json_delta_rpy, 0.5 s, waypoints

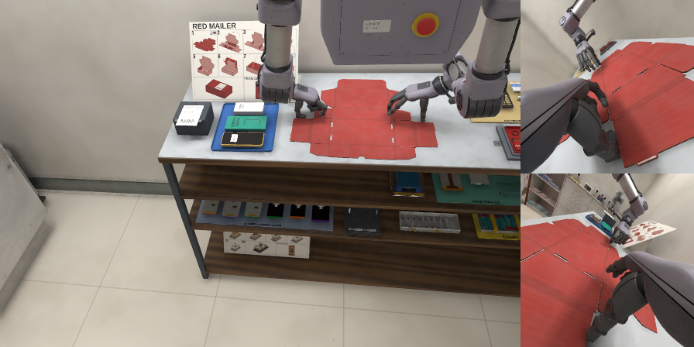R 370 -153 27, 3 23 -97, 12 97 23, 96, tips 14 -12 123, 26 106 124, 5 106 125, -16 107 121, -40 103 103. L 386 174 5, 0 -22 -97, -1 97 -22, 28, tips 15 -17 108, 24 -76 110, 5 -44 74, -11 -40 66, -27 -38 60. Base. Camera -864 128 987, 69 15 -71, 12 -99 -9

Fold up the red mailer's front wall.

{"right": {"position": {"x": -25.3, "y": -2.5, "z": -0.9}, "rotation": {"roll": -0.2, "pitch": 0.0, "yaw": 3.1}, "thumb": {"thumb_x": 1.5, "thumb_y": 0.1, "thumb_z": 0.0}, "index": {"index_x": -0.2, "index_y": 0.5, "index_z": -0.4}, "middle": {"middle_x": 0.0, "middle_y": 0.2, "middle_z": 0.0}, "ring": {"ring_x": -0.3, "ring_y": 0.7, "ring_z": -0.3}, "little": {"little_x": 0.1, "little_y": 0.0, "little_z": 0.0}}, "left": {"position": {"x": -45.3, "y": -2.9, "z": -1.3}, "rotation": {"roll": 0.2, "pitch": -0.1, "yaw": 3.3}, "grip": 0.30, "thumb": {"thumb_x": 0.9, "thumb_y": 1.0, "thumb_z": -0.1}, "index": {"index_x": -0.1, "index_y": 0.1, "index_z": 0.1}, "middle": {"middle_x": 0.0, "middle_y": 0.0, "middle_z": 0.2}, "ring": {"ring_x": 0.1, "ring_y": 0.3, "ring_z": -0.7}, "little": {"little_x": 0.3, "little_y": 0.4, "little_z": -0.4}}}
